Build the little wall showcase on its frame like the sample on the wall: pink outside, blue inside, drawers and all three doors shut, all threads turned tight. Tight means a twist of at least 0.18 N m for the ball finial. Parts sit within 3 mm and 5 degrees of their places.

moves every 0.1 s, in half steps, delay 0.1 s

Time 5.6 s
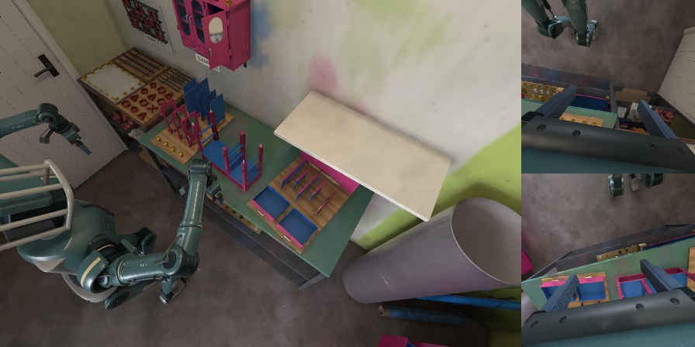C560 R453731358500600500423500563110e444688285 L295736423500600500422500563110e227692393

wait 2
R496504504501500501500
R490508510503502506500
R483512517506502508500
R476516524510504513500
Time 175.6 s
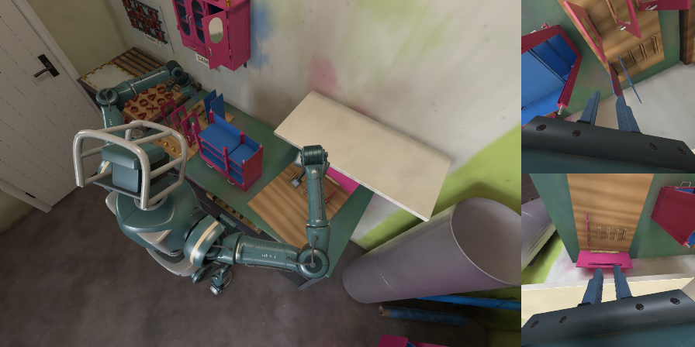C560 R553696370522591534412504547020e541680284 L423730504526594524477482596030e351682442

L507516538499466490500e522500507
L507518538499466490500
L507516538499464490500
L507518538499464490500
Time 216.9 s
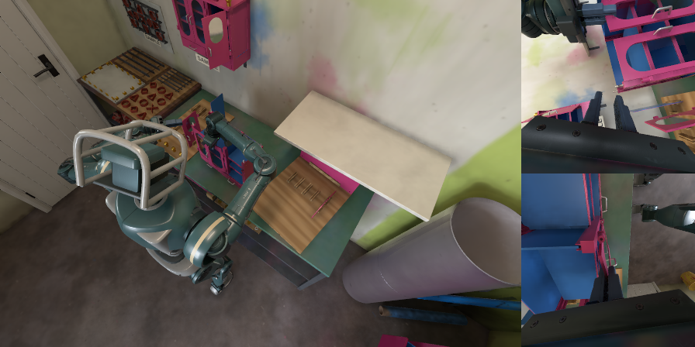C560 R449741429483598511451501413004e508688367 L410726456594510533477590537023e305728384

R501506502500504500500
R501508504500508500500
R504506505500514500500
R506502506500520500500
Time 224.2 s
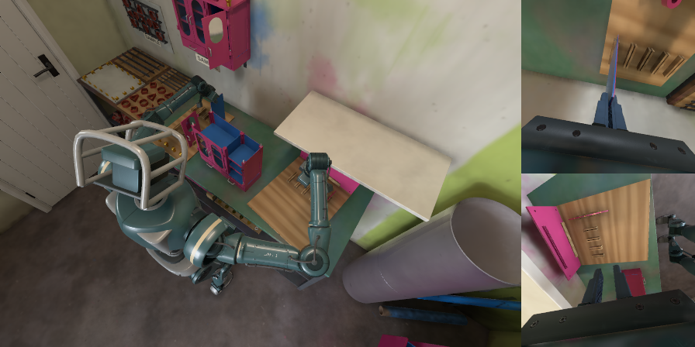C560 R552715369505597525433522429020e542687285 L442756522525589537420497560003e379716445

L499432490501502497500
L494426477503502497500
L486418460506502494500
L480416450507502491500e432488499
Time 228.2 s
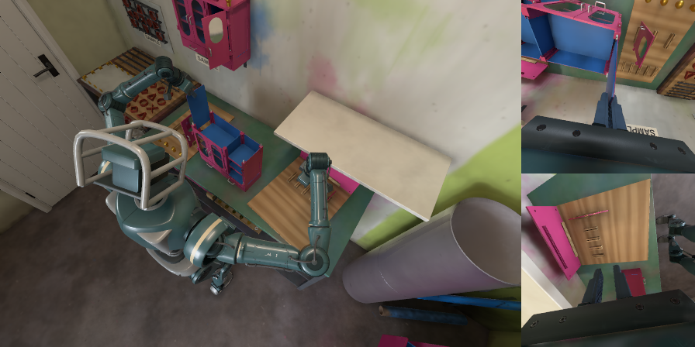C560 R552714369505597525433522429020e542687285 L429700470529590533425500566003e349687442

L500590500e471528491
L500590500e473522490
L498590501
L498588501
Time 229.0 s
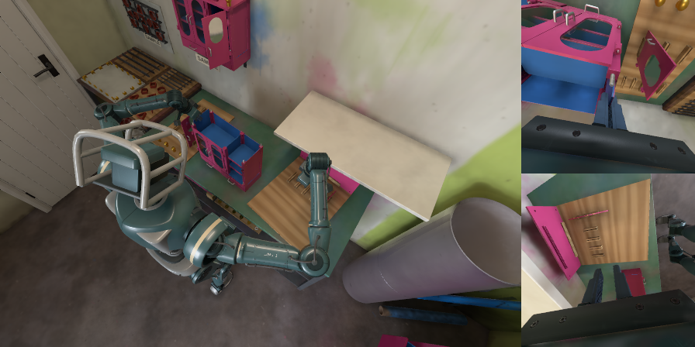C560 R552714369505597525433522429020e542686285 L429739470529590533425500567003e339700439

L500526500
L500510500
hold
hold
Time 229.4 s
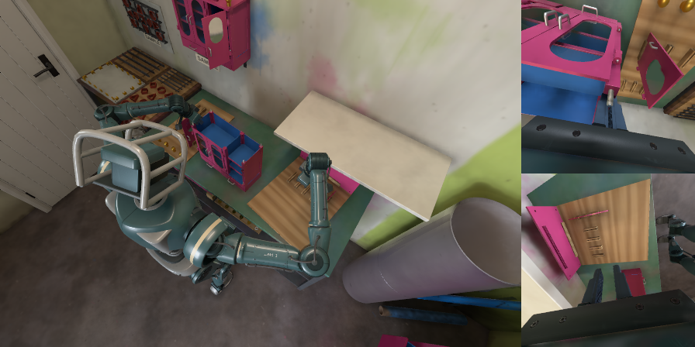C560 R552714369505597525433522429020e542686285 L429742470529590533425500566003e339701438

hold
hold
L500504500500500500517
hold
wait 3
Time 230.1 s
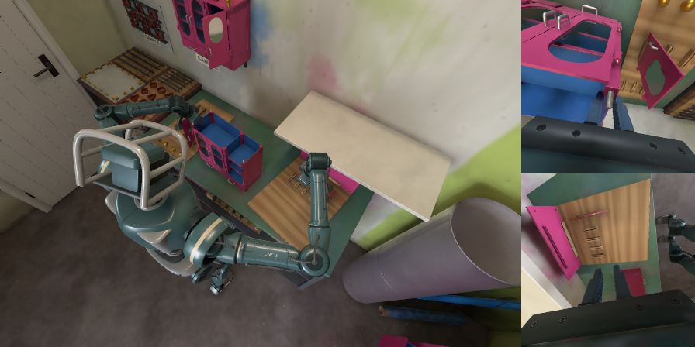C560 R552714369505597525433522429020e542687285 L429743470529590533425500566020e339701438

hold
L497490497
L492472490
L481452488
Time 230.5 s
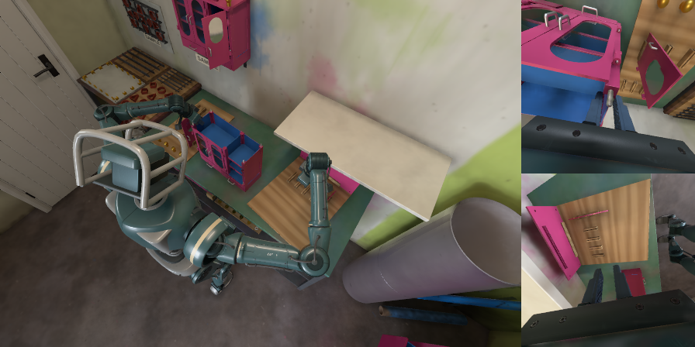C560 R552714369505597525433522429020e542686285 L429741470529590533425500566020e339701438

L469436490498498501500
L455450511492496503508
L445486543486494507500
L436518565481492513500
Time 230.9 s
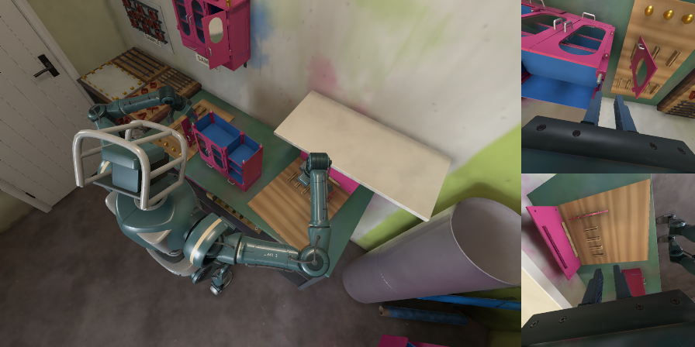C560 R552714369505597525433522429020e542686285 L421731470527591531424501565027e335698436

L432532566478494516500
L439544555481496517500
L460556542488496515500e508504506
L480558528494498508500
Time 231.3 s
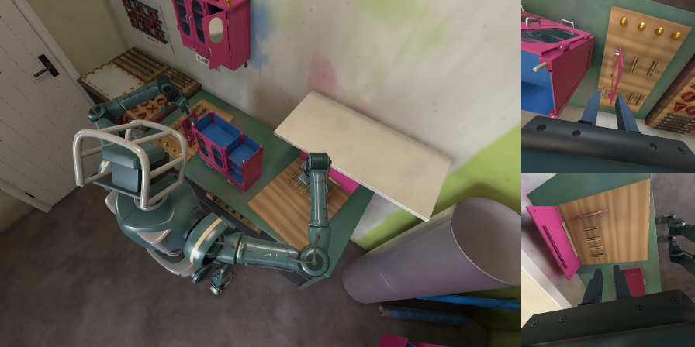C560 R552714369505597525433522429020e542686285 L408739483515597518421501562028e335699436

L495546517
L500532506501500502500
hold
L502502499
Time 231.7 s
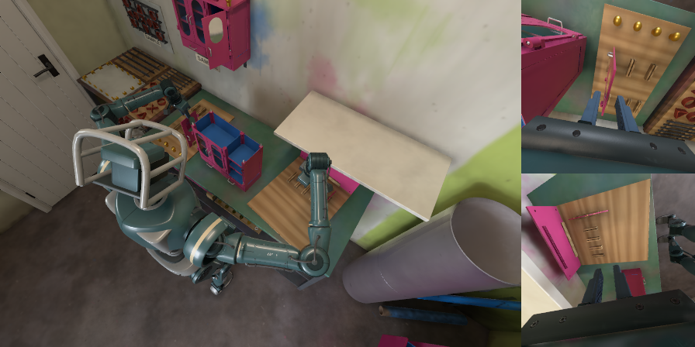C560 R552714369505597525433522429020e542686285 L406747486512598517421500561028e336700437

hold
hold
L500500500
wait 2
L501520504500498500500
L504540505
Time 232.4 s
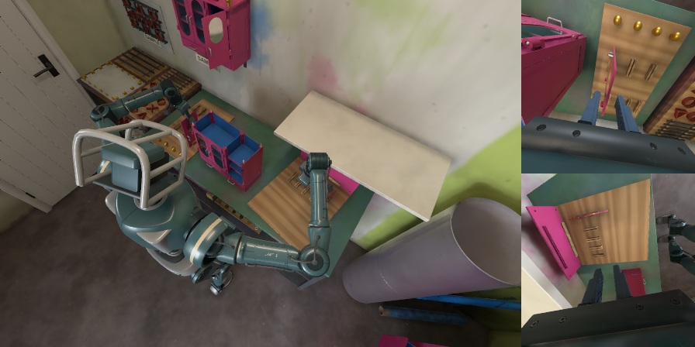C560 R552714369505597525433522429020e542686285 L406748486513598517421500561028e336700437

L505546507
L505538507
L504522505
hold
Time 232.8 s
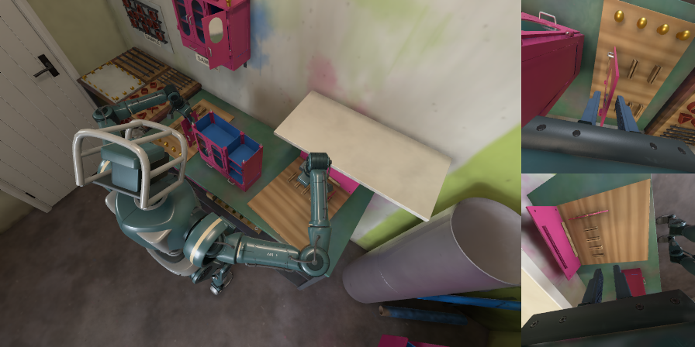C560 R552714369505597525433522429020e542686285 L407756488512598517420500561028e337702437

L500500500
L500500500500500500472
hold
hold
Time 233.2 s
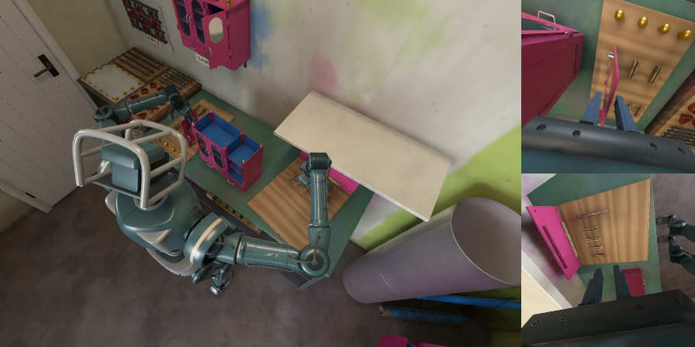C560 R552714369505597525433522429020e542686285 L407757488512598517420500561020e337703437

hold
hold
hold
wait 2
L500478500
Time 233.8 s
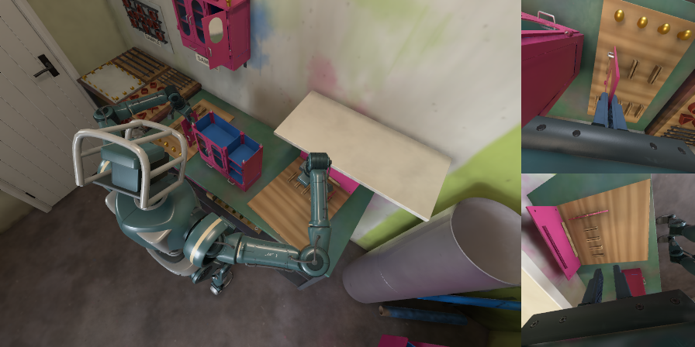C560 R552714369505597525433522429020e542686285 L407757488512598517420500561004e337703437

L499454496
L493436479499506503500
L485434458498514507500
L477438434500522513500
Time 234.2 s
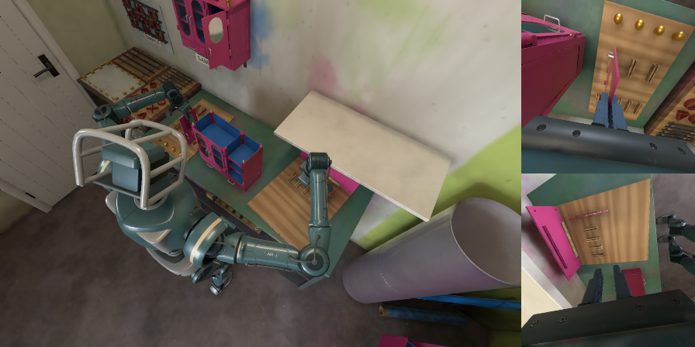C560 R552714369505597525433522429020e542686285 L406747485511598516422499563004e336700436

L469446418499528515500
L466450410498530518500
L467452408497532516500
L475452405496534514500
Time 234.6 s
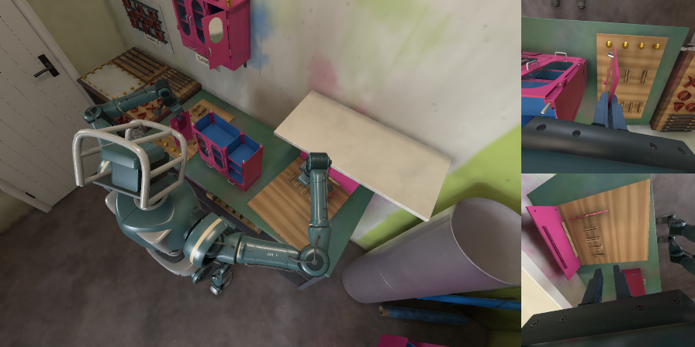C560 R552714369505597525433522429020e542686285 L401737470504599514435492575004e331698433

L488456405496534512500
L507462406494534508500
L525468408494536502500e513486508
L546476414492536494500e525486517
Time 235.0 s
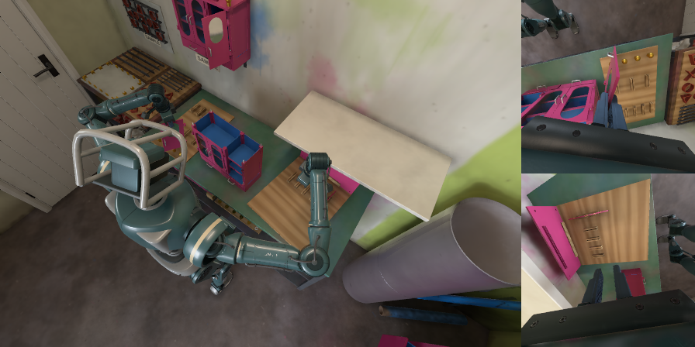C560 R552714369505597525433522429020e542686285 L398728450499599511456489589004e328696431

L565482420490534489500e539490527
L578490426486532486500e549492531
L587496433488530483500
L592500436488532483500
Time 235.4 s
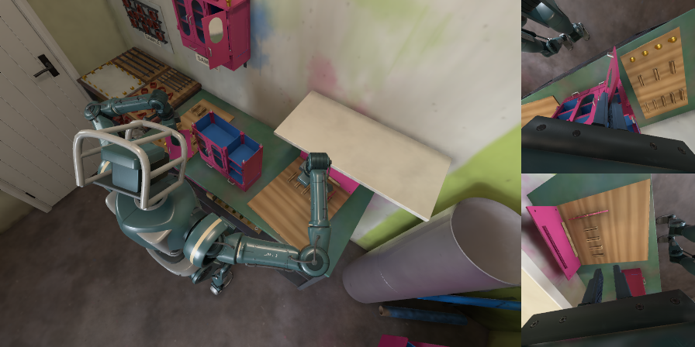C560 R552714369505597525433522429020e542687285 L411724432507600504480498598004e335693436

L596502436490532484500
L597508438493534486500
L596514443496534489500
L594518448497534492500e600506524
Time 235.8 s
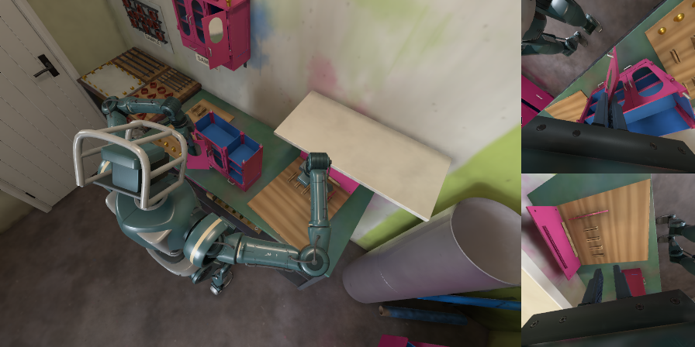C560 R552714369505597525433522429020e542687285 L430725419518598494504505600004e352693444

L593522452501536496500e607500515
L593528457505536496500
L592532461508536497500
L591528470508532497500
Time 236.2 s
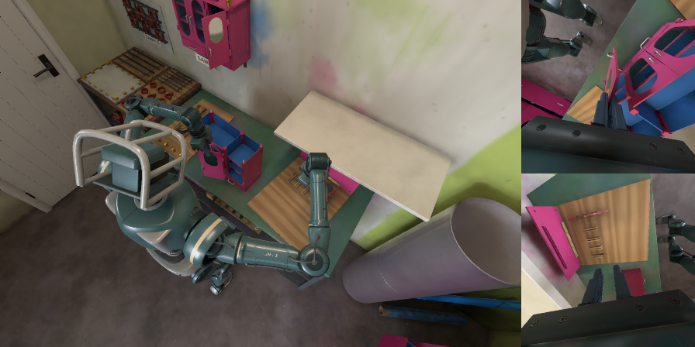C560 R552715369505597525433522429020e542687285 L453731407519598490533503594004e380695447

L583528483506528498500
L563520505504518499500
L540512522
L517504519
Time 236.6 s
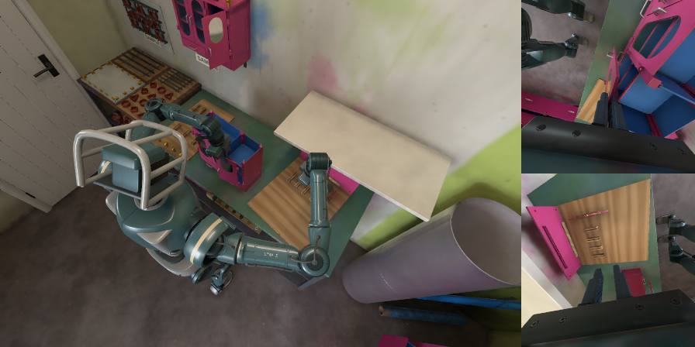C560 R552714369505597525433522429020e542687285 L467736405518598491549500587004e392697446

hold
hold
hold
hold
hold
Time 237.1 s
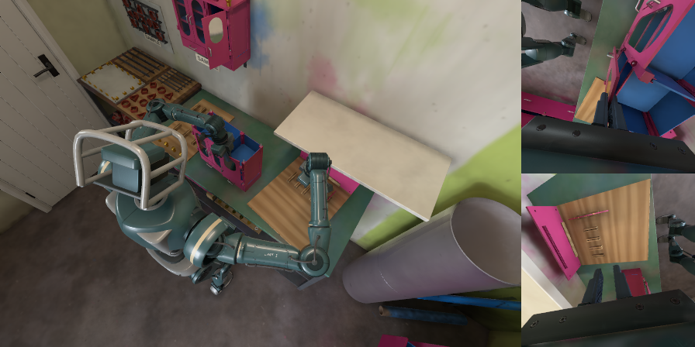C560 R552714369505597525433522429020e542687285 L469736407518598491549499587004e393697445

L506502504
L512504509
L508504506
hold
hold
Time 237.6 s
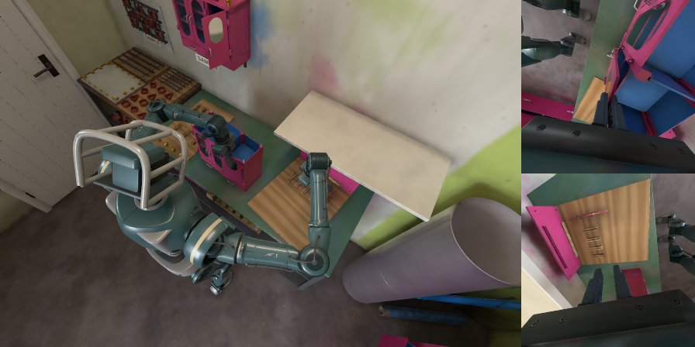C560 R552715369505597525433522429020e542687285 L471737408518598491549499587004e394698445

hold
hold
L500500500
L500504500
L500504500
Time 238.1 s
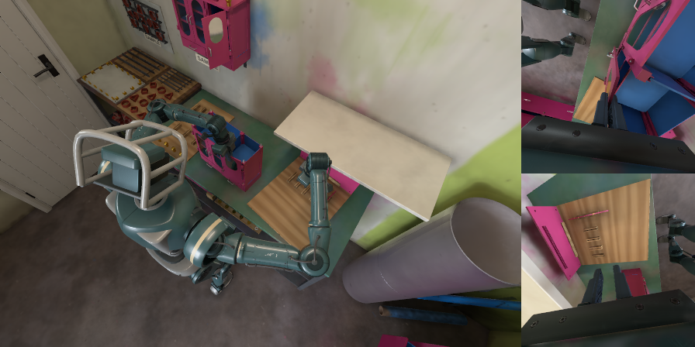C560 R552714369505597525433522429020e542687285 L471737408518598491549499587004e394698445

L500504500
L500504500
L500504500
L500504500
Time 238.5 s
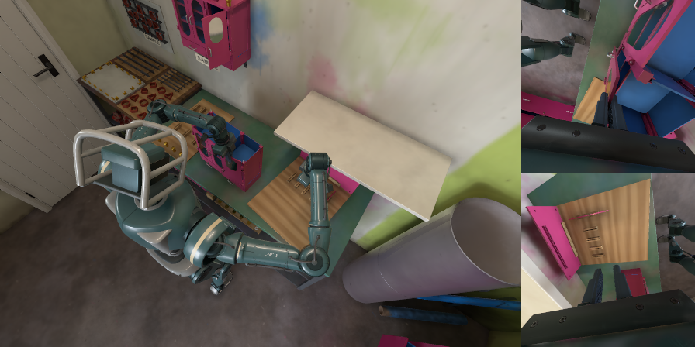C560 R552714369505597525433522429020e542687285 L471739408518598491549499587004e394699445

L500506500
L500508500
L501508502
L501506502498502501500
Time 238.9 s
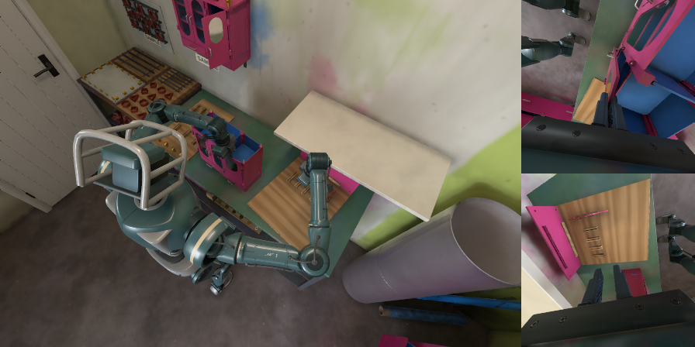C560 R552714369505597525433522429020e542687285 L471740408518598491549499587004e394700445

hold
hold
hold
L500504500
L501508502500504500500
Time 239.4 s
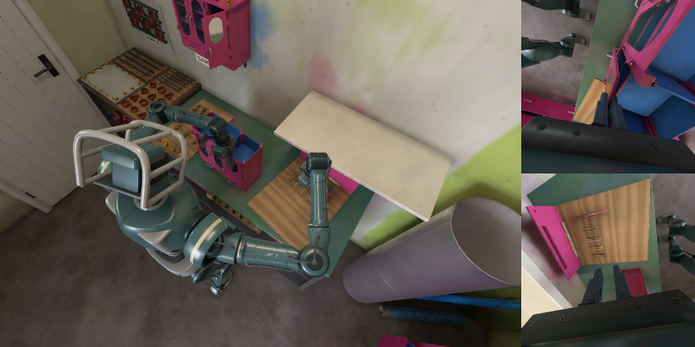C560 R552714369505597525433522429020e542687285 L471741409518598490550500587004e394700445

L504506505500512500500
L505502509500518500500
L507500508500520500500
L507500508500520500500
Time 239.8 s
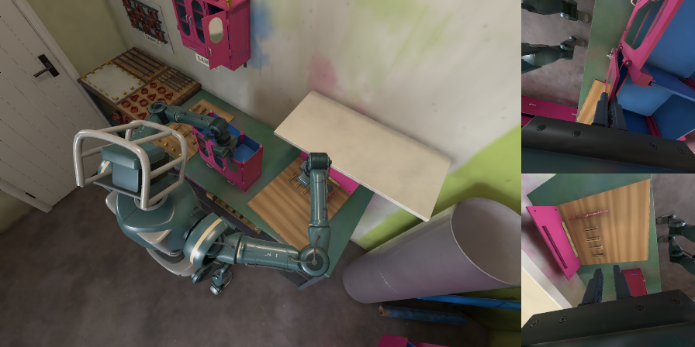C560 R552714369505597525433522429020e542687285 L472743410517598488556500583004e394701445

L505500507500516500500e502496499
L504500505499512498500e500496500
hold
hold
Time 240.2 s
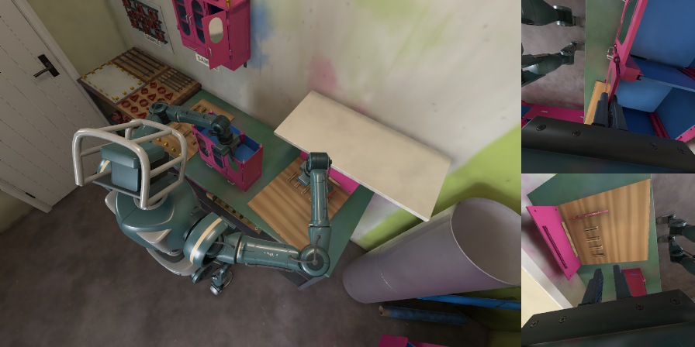C560 R552715369505597525433522429020e542687285 L473743411516598486566500575004e395701445

hold
hold
hold
R500480500501502496500 L500500500500500500516
R503458501504502492500 L500496500
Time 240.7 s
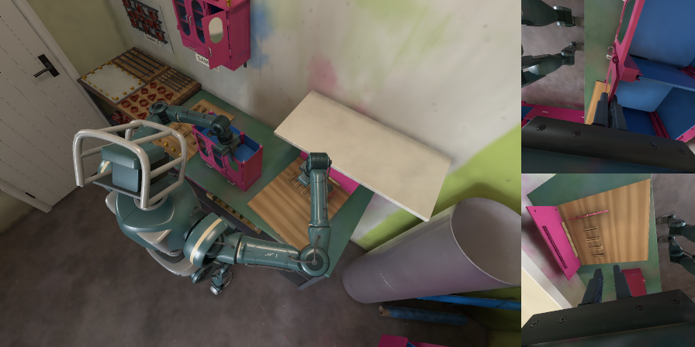C560 R552714369505597525433522429020e542686285 L473743411516598486566500575004e395701445

R503438501505502490500 L495476504
R503430501507502489500 L490454508
R503436503505502490500 L476438523502500499500
R503456501504502492500 L459436540504500499500
